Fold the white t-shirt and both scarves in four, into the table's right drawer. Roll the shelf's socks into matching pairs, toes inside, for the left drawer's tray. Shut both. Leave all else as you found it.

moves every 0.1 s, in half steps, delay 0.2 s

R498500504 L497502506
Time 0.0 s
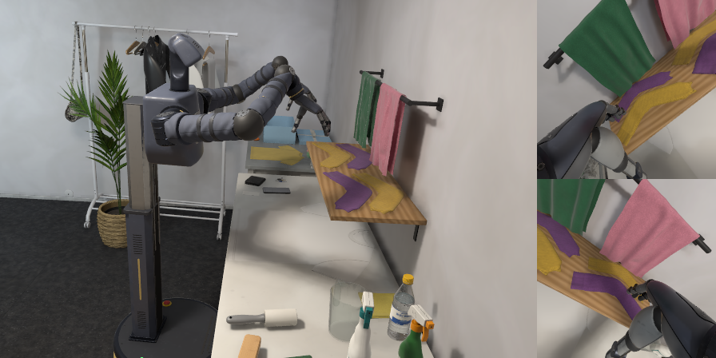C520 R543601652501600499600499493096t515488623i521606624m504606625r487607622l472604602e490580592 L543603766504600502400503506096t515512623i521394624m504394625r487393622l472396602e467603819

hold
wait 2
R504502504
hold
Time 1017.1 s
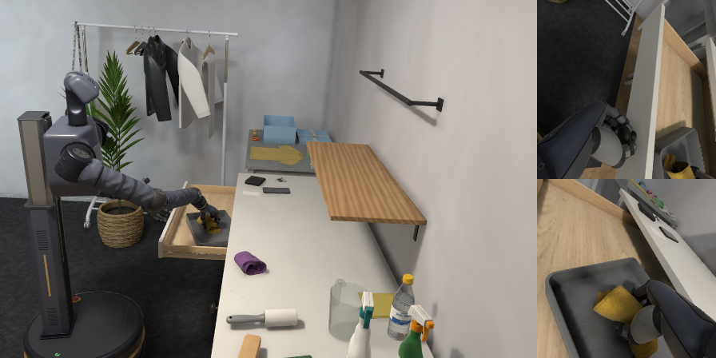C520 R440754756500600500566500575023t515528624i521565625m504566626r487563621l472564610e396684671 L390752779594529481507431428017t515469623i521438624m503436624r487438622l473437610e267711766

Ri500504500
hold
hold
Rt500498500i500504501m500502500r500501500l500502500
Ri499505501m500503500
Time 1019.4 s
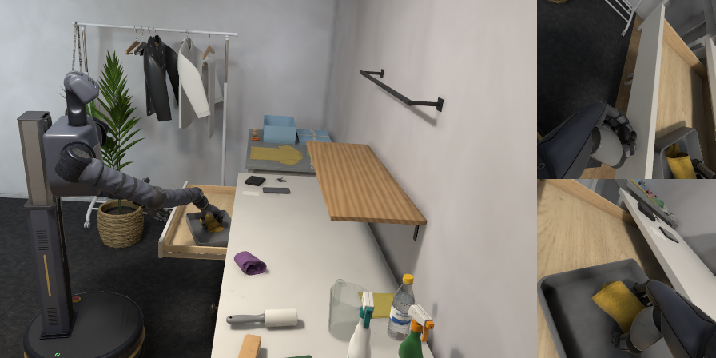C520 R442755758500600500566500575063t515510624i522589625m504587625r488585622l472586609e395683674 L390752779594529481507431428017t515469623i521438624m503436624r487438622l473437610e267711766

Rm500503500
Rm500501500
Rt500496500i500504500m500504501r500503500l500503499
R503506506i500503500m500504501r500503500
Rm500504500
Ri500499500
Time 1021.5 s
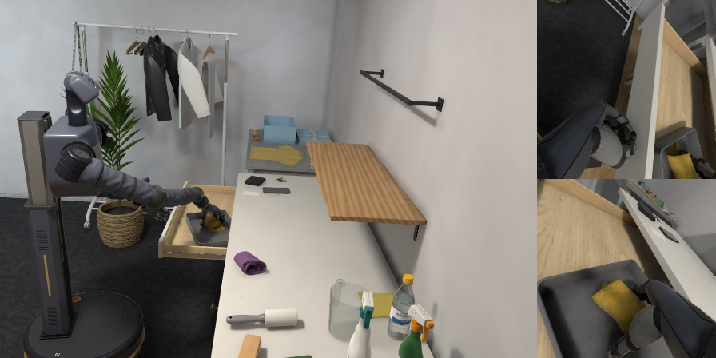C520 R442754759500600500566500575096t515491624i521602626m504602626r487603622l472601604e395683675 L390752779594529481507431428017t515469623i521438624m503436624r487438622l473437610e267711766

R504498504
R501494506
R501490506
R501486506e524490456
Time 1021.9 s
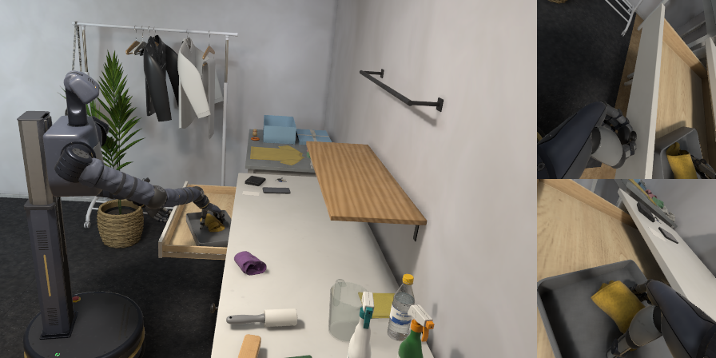C520 R442753759500600500566500575096t515490624i521603625m504603626r487604622l473601604e396682674 L390752779594529481507431428017t515469623i521438624m503436624r487438622l473437610e267711766

R502482504
R502480504
R502478504
R502476504
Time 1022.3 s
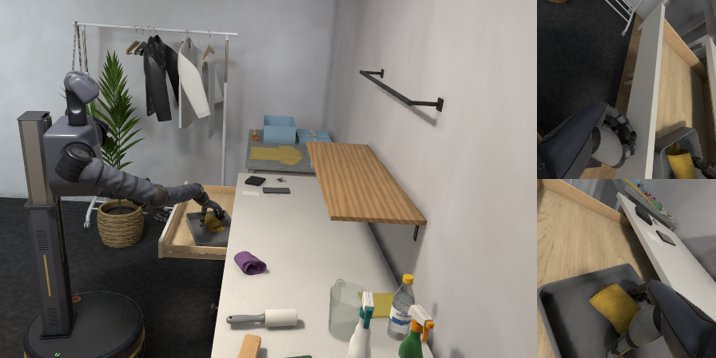C520 R442748759500600500566500575096t515491624i521603625m504603626r487604622l473601604e398680672 L390752779594529481506431428017t515469623i521438624m503436624r487438622l473437610e267711766

R502474504
R502474504500500498500
R500472502502500496500
R496470500506500497500
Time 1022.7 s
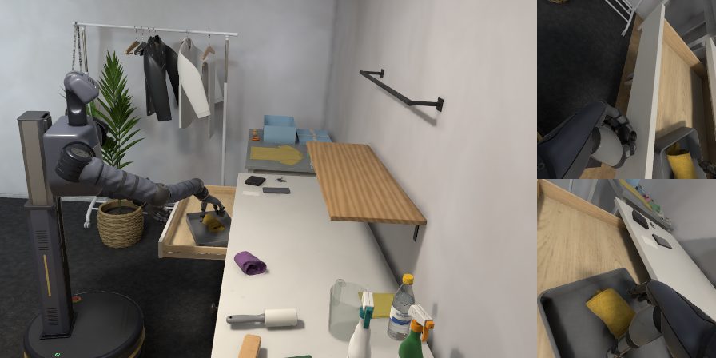C520 R442742759501600500566499575096t515491624i521603625m504603626r487604622l473601604e400678670 L390753779594529481506431428017t515469623i521438624m503436624r487438622l473437610e267711766

R494466497506500497500
R494464495505500494500
R494460495507500495500e525486432
R494464495506500497500
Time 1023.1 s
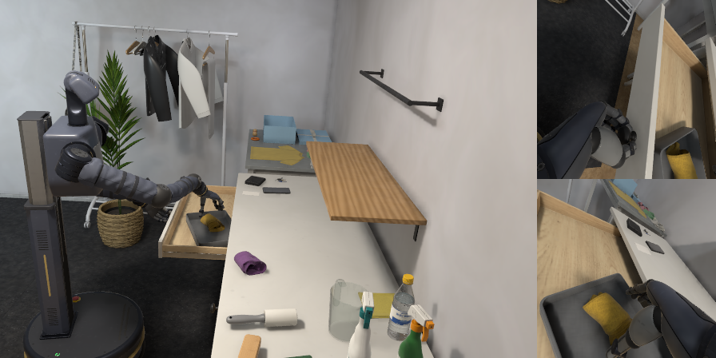C520 R441734757505600505566493575096t515491624i521603625m504603626r487604622l473601604e403676664 L390753779594529481507431428017t515469623i521438624m503436624r487438622l473437610e267711766

R496482498502500498500
R500498504
hold
hold
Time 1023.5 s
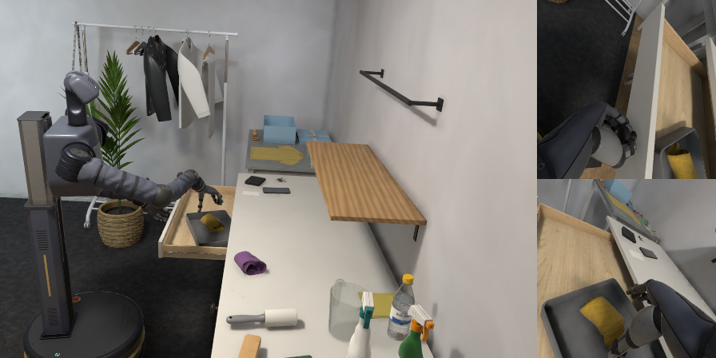C520 R440728756507599508565490575096t515491624i521603625m504603626r487604622l473601604e405674661 L390752779594529481507431428017t515469623i521438624m503436624r487438622l473437610e267711766

R510492485m500501500
R519480466502502498500
R524476456
R520478458502502498500t500499500r500501500
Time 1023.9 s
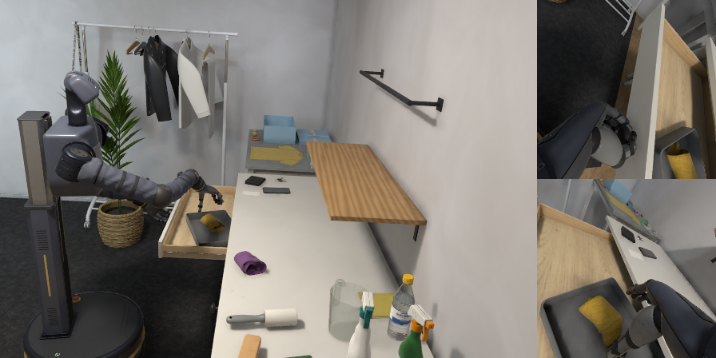C520 R442726752507599508566489574096t515491624i521603625m504603626r487604622l473601604e406674657 L390753779594529481506431428017t515469623i521438624m503436624r487438622l473437610e267711766

R520478458500504498500
R520480456
R523482454502502500500
R523484452502502498500i500501500m500501500l499502499e505484412
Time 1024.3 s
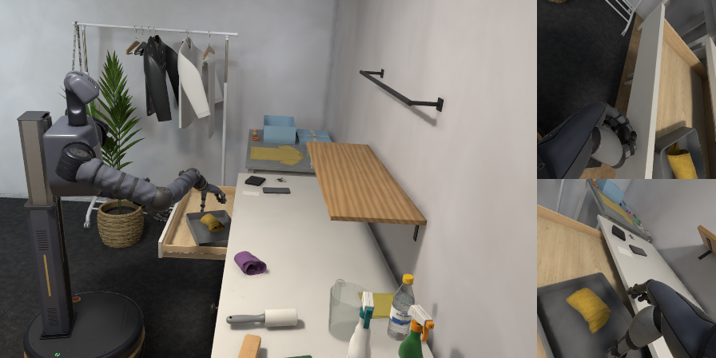C520 R446720742509599509567487573096t515490624i521603625m504603626r487604622l473601604e408672646 L390753779594529481506431428017t515469623i521438624m503436624r487438622l473437610e267711766

R523486452502502498500
R521486452 Lt503468486i500513496m501515490
R521490448500504500500
R523492446t500499500r500501500l500501499
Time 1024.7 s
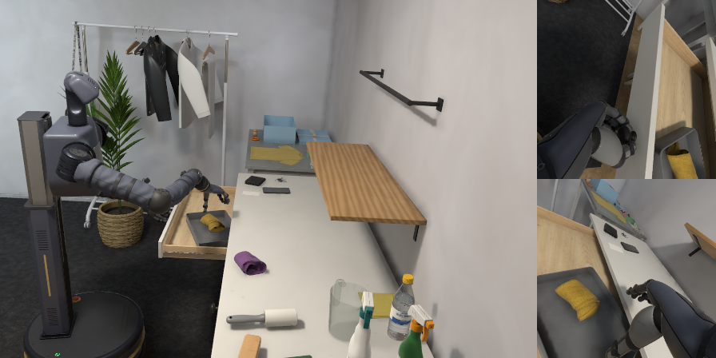C520 R451716731510599511568485572096t515490624i521603625m504604626r487604622l472602604e408669635 L390753779594529481506431428017t515469623i521438624m503436624r487438622l473437610e267711766

R524492442500504500500
R524490440
R524492436500504500500
R526494434m500501500l499504498e480478416
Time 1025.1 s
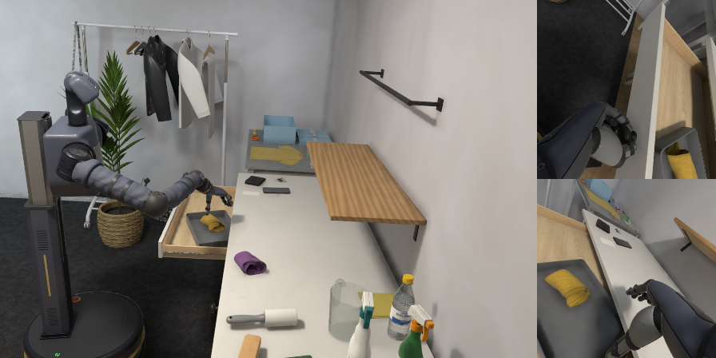C520 R455714718511599511570485570096t515489623i521603625m504604626r487605622l473600605e407667624 L390753779594529481506431428017t515469623i521438624m503436624r487438622l473437610e267711766

R524494434498502500500
R525492432498504500500
R525494432t500499500
R525494430500504502500i500502499r500501500
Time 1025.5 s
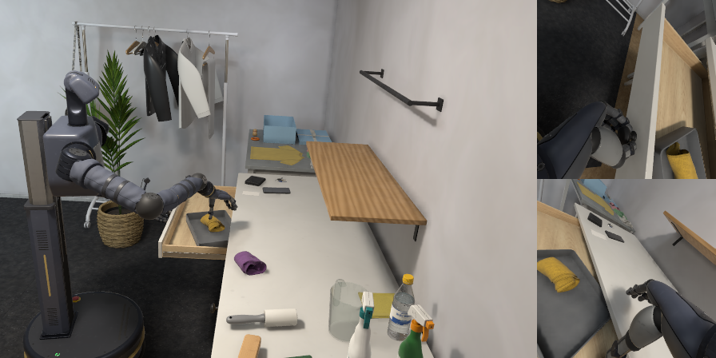C520 R461711702512599510572485568096t515489624i521603625m504605626r487605622l472604603e404663613 L390753779594529481506431428017t515469623i521438624m503436624r487438622l473437610e267711766

R525496430
R525496432500502500500
R523496432500504500500
R523498434m500501500e466478438
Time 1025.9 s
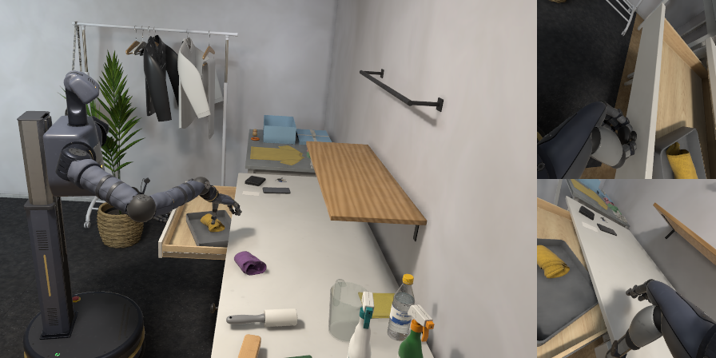C520 R466710687511599510573485566096t515489623i521601626m504605626r487607622l472604602e400661603 L390753779594529481506431428017t515469623i521438624m503436624r487438622l473437610e267711766

R522498436498502500500e467480445
R522496438498504500500
R520500442t500499500
R520502444500504502500i500505499
